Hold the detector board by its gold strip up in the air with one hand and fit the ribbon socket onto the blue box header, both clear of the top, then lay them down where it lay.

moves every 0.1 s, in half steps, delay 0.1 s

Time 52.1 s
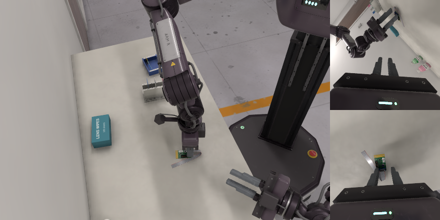C551 R503715383500600500502500600034e486623451 L526681341414500552463570439017e643638354

R507448512488500507526
R512428521479500512500
R513420524475500515500
R515428525475500515500
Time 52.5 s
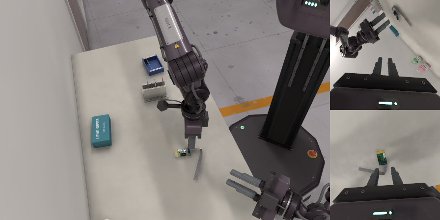C551 R505704385494599489501511599034e483617459 L526681341414500552463571439017e643639353

R513444519479500512500
R509462513487500509500
R505480504494500504500
R504492502497500501500
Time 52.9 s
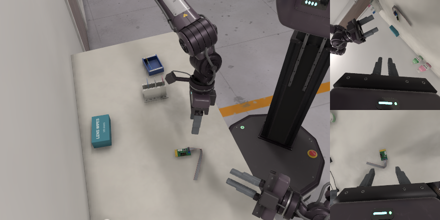C551 R507691389485595474500526596060e481612470 L526681342414500552463570439017e643639353

hold
hold
hold
hold
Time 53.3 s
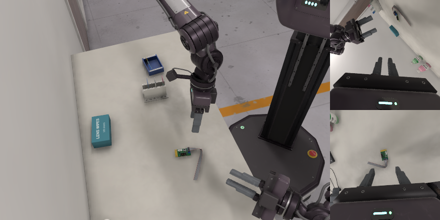C551 R507690389484595473500528596060e481612471 L526681342414500552463571439017e643639353

hold
hold
hold
hold
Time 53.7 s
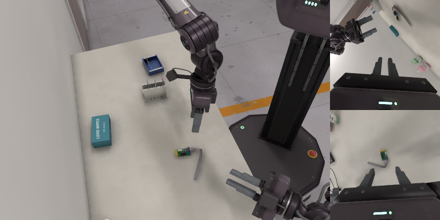C551 R507690390485595473500527596060e481612471 L526681341414500552463570439017e643639353

hold
hold
hold
hold
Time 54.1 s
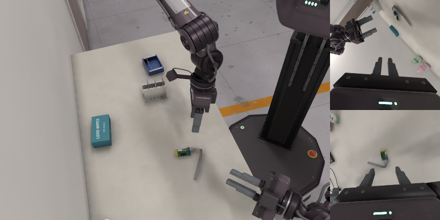C551 R507690390485595473500527596060e481612471 L526681342414500552463570439017e643639353

hold
hold
hold
hold
